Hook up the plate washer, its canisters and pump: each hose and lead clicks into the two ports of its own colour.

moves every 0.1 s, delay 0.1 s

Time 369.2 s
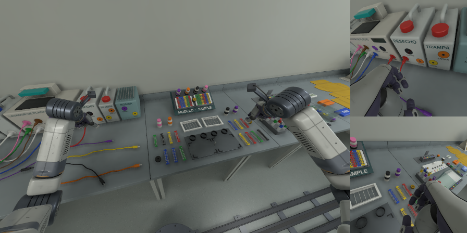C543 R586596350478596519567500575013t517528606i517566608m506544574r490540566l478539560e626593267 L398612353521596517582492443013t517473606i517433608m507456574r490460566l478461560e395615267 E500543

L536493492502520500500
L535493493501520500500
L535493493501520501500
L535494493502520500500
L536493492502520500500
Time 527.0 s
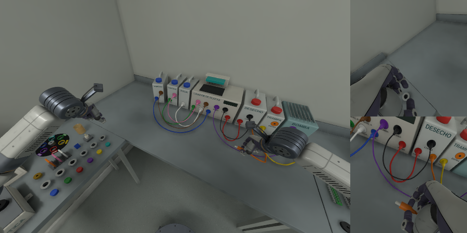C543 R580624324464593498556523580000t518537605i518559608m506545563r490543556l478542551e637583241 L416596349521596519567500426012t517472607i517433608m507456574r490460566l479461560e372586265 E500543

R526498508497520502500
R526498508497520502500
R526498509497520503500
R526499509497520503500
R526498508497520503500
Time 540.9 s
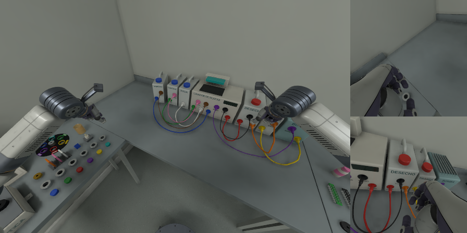C543 R593598349478596518578506563014t517527606i517567608m506544574r490540566l479539559e634580263 L416596349521596519567500426012t517472607i517433608m507456574r490460566l479461560e372586265 E500543

R484497502503490498500
R489498501502494499500
R495499500501497500500
hold
R500500500
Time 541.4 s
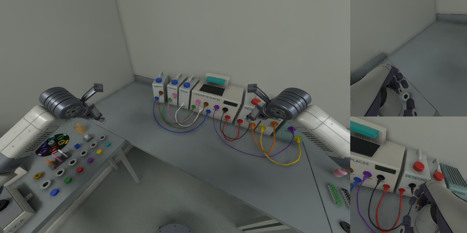C543 R586596350478596520567500575014t517527606i517567608m506544574r490540566l479539559e633581264 L416596349521596519567500426012t517472607i517433608m507456574r490460566l479461560e372586265 E500543

hold
hold
hold
hold
hold
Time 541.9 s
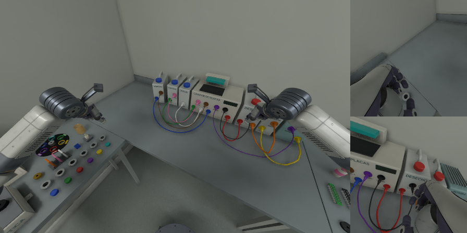C543 R586596350478595520567500575014t517527606i517567608m506544574r490540566l479539559e633581264 L416596349521596519567500426012t517472607i517433608m507456574r490460566l479461560e372586265 E500543

hold
hold
hold
hold
hold
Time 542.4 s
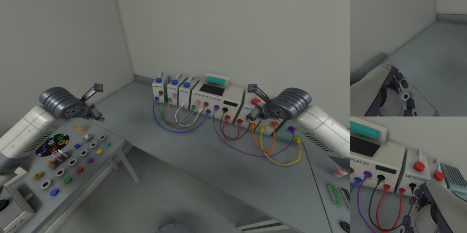C543 R586596350478595520567500575014t517527606i517567608m506544574r490540566l479539559e633581264 L416596349521596519567500426012t517472607i517433608m507456574r490460566l479461560e372586265 E500543

done
